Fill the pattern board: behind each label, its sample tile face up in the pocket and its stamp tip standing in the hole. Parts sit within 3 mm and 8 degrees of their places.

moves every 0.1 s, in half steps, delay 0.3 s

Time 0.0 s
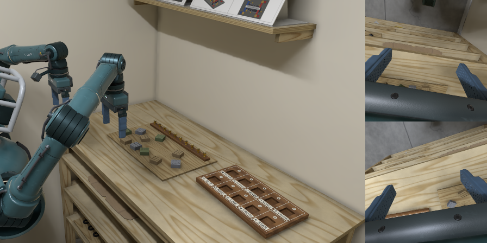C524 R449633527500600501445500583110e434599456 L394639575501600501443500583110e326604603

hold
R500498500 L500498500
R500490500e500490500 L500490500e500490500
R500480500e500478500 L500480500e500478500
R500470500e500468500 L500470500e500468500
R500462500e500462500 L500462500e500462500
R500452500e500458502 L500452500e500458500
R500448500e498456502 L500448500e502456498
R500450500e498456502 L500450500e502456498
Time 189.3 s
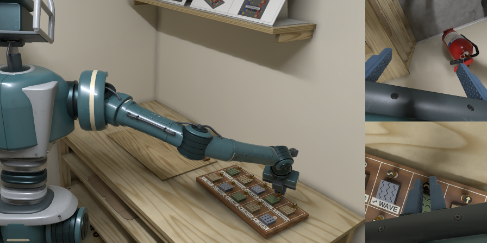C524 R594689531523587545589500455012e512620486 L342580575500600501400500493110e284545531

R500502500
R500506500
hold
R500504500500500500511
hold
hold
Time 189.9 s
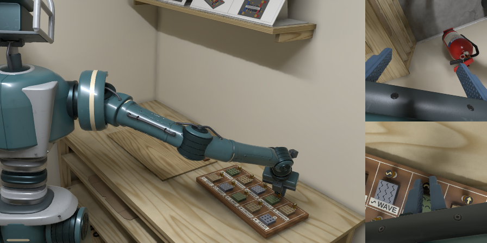C524 R594690531523587545589500455012e512621486 L342580575500600501400500493110e284545531

hold
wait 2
R500486500
R498472504
R484462518500498500500
R470460536500496500500e490474472
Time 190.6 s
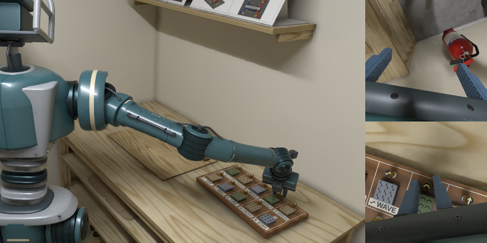C524 R594690531523587545589500455023e512621486 L342580575500600501400500493110e284545531

R453466557500496500500e492474474
R441474573500496500503e494472480
R431480583500494502500
R427482587500492502500
R427488587500492500500
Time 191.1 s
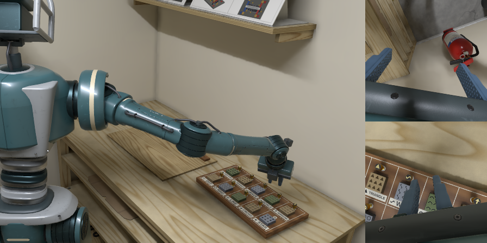C524 R589682538522586545590499456023e511615481 L342580575500600501400500493110e284545531

R427490589500494500500e508478514
R427492589500494500500
R427494589500494500500
R427496589500494502500
R429498587502494502500e517492544
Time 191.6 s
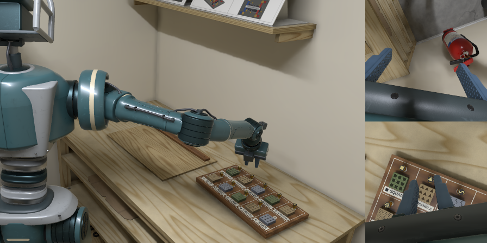C524 R570677561520587546592499462026e512607481 L342580575500600501400500493110e284545531

R429498587502494500500e517500546
R427498587500494500500e515502554
R427498589500492500500e515502562
R429502587500492500500
R429502587500494500500
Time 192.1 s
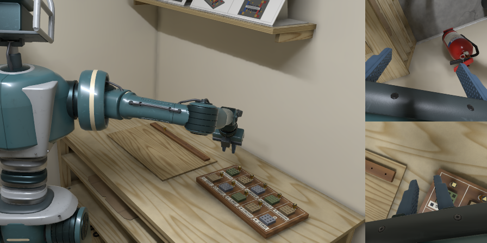C524 R551676584517587547594500467026e516604492 L342580575500600501400500493110e284545531

R427502589500494500500
R427504589500494500500
R429504587500494500500
R429504587500494500500
R429506587500494500500
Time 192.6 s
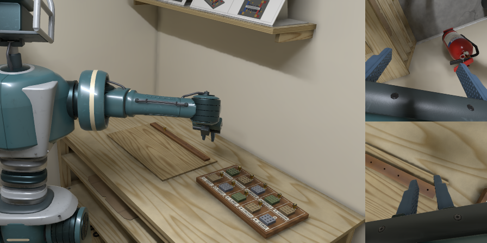C524 R532677608514587548596500472026e520605510 L342580575500600501400500493110e284545531

R429508587500494500500
R427508589500494500500e477502594
R427510589502494500500
R429508589502494500500
R431516583500494500500
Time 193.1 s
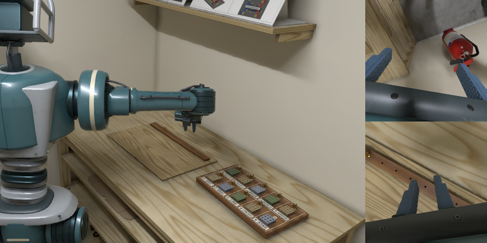C524 R514678631511587548597500478026e518607533 L342580575500600501400500493110e284545531

R435516579500494500500
R445518567500494500500
R455518555
R470518538502498500500
R480518522
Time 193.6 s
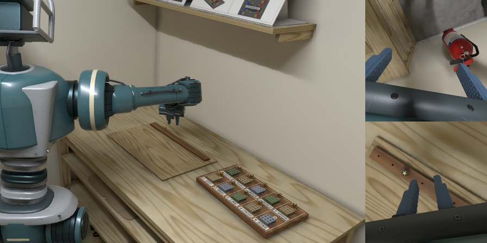C524 R495681653509587549599500483026e507609557 L342580576500600501400500493110e284545531

R492512510
hold
hold
hold
R498512498
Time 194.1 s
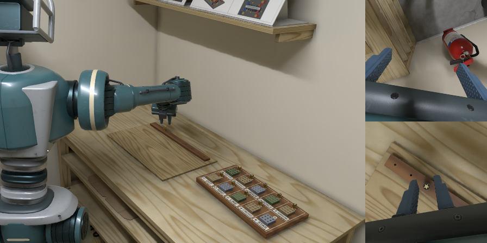C524 R488686662508587549599500485026e500612566 L342580575500600501400500493110e284545531

R496522498
R496526498
R500520498
R500512500
R500508500500500500481
hold
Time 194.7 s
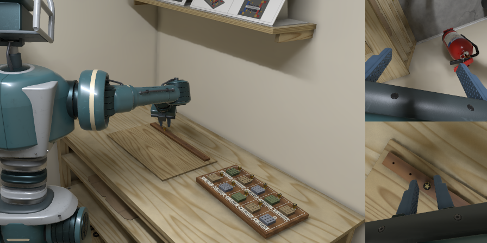C524 R487689662508587550599500485026e499614567 L342580576500600501400500493110e284545531

R500502500
hold
hold
hold
hold
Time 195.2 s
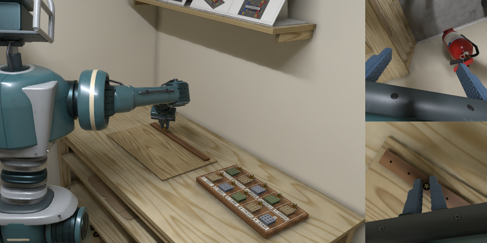C524 R487691662508586550599500485013e499615567 L342580575500600501400500493110e284545531

R500486500
R502472496
R514462478
R529464454
R543470433e551472437
R553478415
R557482405
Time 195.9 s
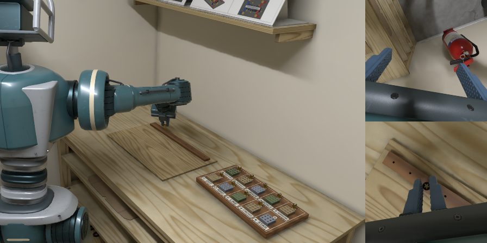C524 R488687660508586550599500485012e501613565 L342580576500600501400500493110e284545531

R561486401
R561488401498502500500
R561490403
R561492403
R563494401
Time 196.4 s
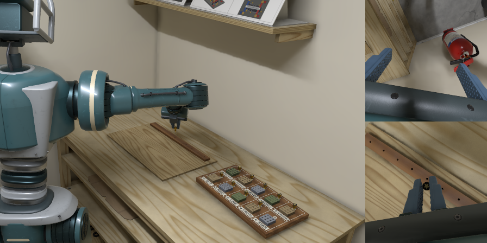C524 R501681639508586550599500485012e515608542 L342580575500600501400500493110e284545531

R561496401
R561496403500502500500
R561496403
R561496403e487492402
R561498401e481496406
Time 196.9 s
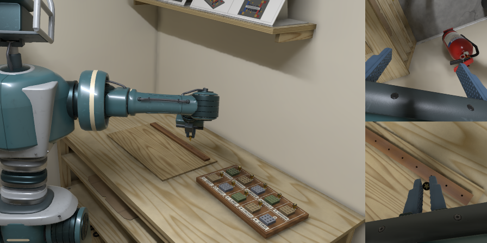C524 R518679613508587549599499484012e520605515 L342580575500600501400500493110e284545531

R561498401e477498416
R563500401500502502500e473498420
R563502401
R563500403
R563500403e469508440
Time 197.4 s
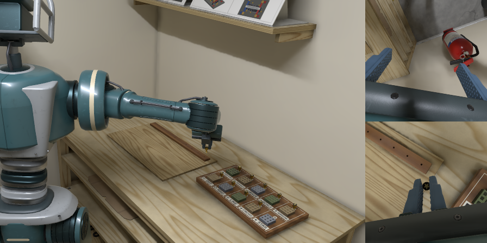C524 R534678587509587549599499483012e516603491 L342580575500600501400500493110e284545531

R561502403e469516446
R561504401500502498500e467522448
R563504401e469524456
R563504401e474524468
R561506403e480524478
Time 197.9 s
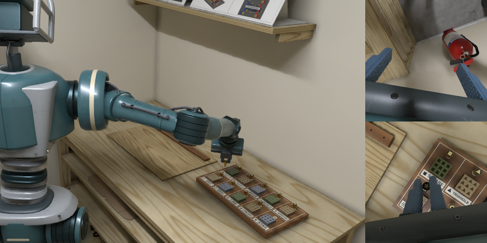C524 R550678561509587549598500482012e508605473 L342580576500600501400500493110e284545531

R563510403e488526488
R563510403e492526494
R563510403498502500500e500524504
R561512405
R557516411
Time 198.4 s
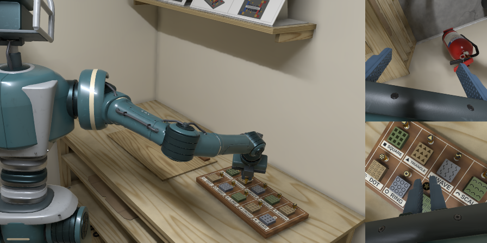C524 R566680535510586549598500481012e502611466 L342580575500600501400500493110e283545531

R549518425
R541520438
R529522456
R516520472
R508512486500502500500
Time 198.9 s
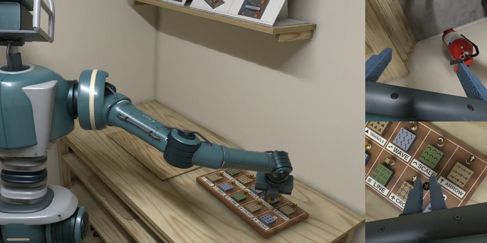C524 R581683511510587549598500481012e504618470 L342580575500600501400500493110e283545531

hold
hold
hold
R498502498
R496504496
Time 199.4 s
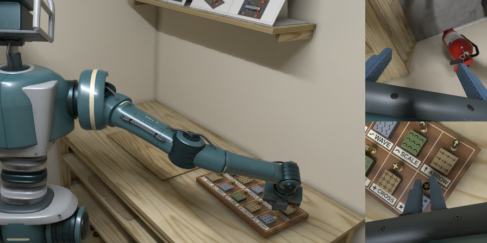C524 R585687505510587549598500480012e507621475 L342580575500600501400500493110e284545531

R496506496
R498506500
R500506502
R500506500
R500506500
R500506500
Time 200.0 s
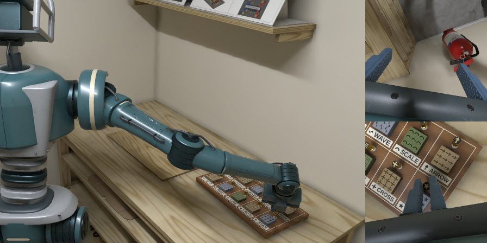C524 R584688504510587549598500480012e506621474 L342580575500600501400500493110e284545531

hold
hold
hold
R500502500
R500506500
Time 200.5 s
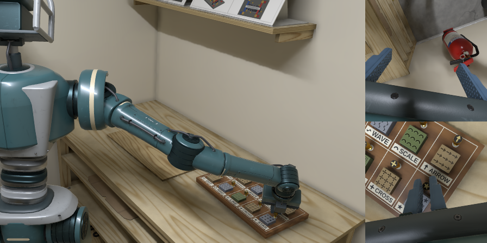C524 R584689504510587549598500480012e506622475 L342580575500600501400500493110e284545531

R500506500
R500504500500500500511
hold
hold
hold
hold
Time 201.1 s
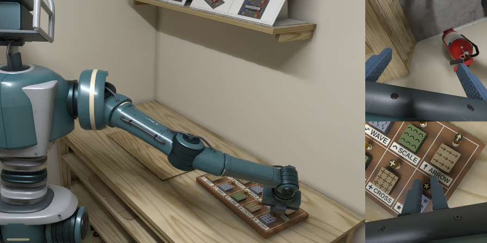C524 R584690504510587549598500480020e506623475 L342580575500600501400500493110e284545531

hold
R500488500
R500474502
R502458506498502500500
R504448516496504500500
R506436528492508502500
R506428540490512502500
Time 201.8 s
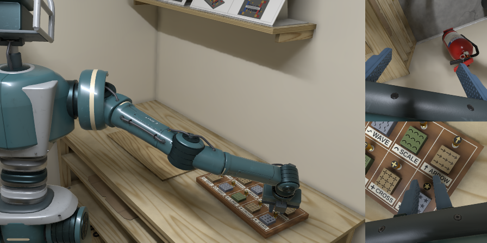C524 R584688504510587549598500480023e506621474 L342580575500600501400500493110e284545531

R507424550488514504500e510442506
R509424556486516504540e516444520 Le500500500
R511430560484516506540
R511440560484516506540
R511454554488516506540
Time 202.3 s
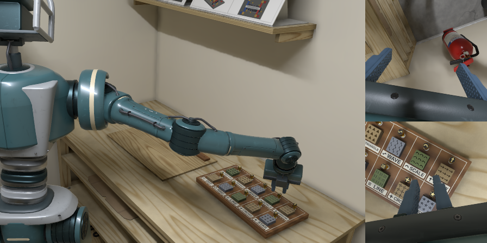C524 R586671512512590541596500472023e507608472 L342580575500600501400500493110e284545531

R509466546490514504540
R508480536492510502540
R506490528494508502540
R504498514496504502538
hold
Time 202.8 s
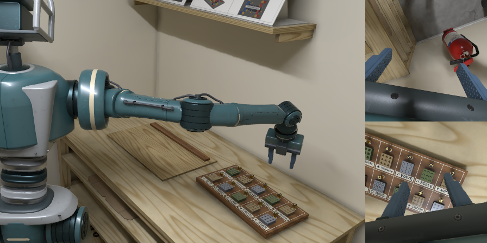C524 R589657527513595528591500458063e512597482 L342580576500600501400500493110e284545531

R500500500500500500500
hold
hold
hold
hold
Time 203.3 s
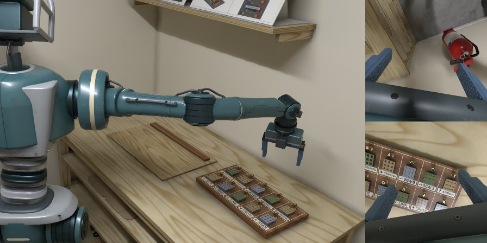C524 R589656530512596524590500455108e514595486 L342580575500600501400500493110e284545531

hold
hold
hold
hold
hold
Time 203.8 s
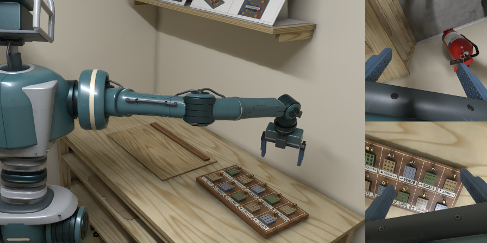C524 R589655530513596525590500455110e514595486 L342580575500600501400500493110e284545531

hold
hold
hold
hold
hold
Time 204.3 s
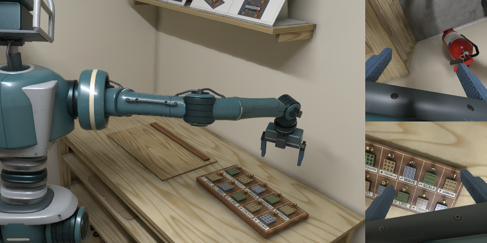C524 R589655530513596525590500455110e514595486 L342580575500600501400500493110e284545531

done
